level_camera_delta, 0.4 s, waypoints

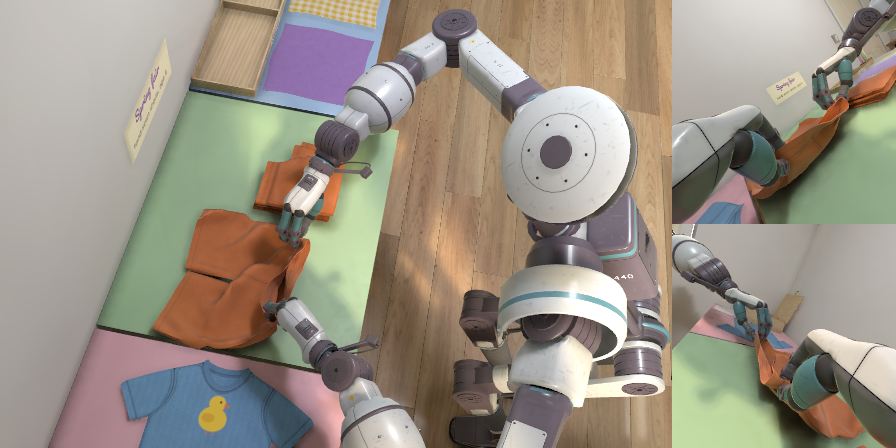R -3 1564 908, -17 88 -45, -60 -45 -66, 0, tips 20 52 152, 28 69 155, 6 66 153. L -31 1560 697, -39 84 39, 58 55 -60, 0, tips 20 -55 150, 29 -69 154, 6 -68 153. Base. Camera 2389, 5 85 52, 100 -6 0

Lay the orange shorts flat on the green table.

R519514497503501503500t505525490i501479491m501494497 L521515496505495503500t505478490i500520491m500506497 B500500500
